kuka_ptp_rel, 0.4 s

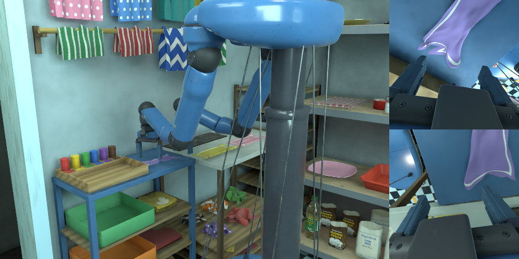R joints -16 16 95 1 -113 -74, 501 -92 780, -4 0 -100, 100 0 -4, 94. L joints -15 22 86 1 -109 -51, 542 87 782, -2 0 -100, -91 -40 2, 94. Torso joints 598. Base. Camera -752 1151 1323, 66 -71 -24, -73 -68 -1

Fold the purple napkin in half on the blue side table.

L: PTP_REL {A1 -0.68, A2 -3.12, A3 5.09, A4 0.15, A5 -2.48, A6 -13.71}
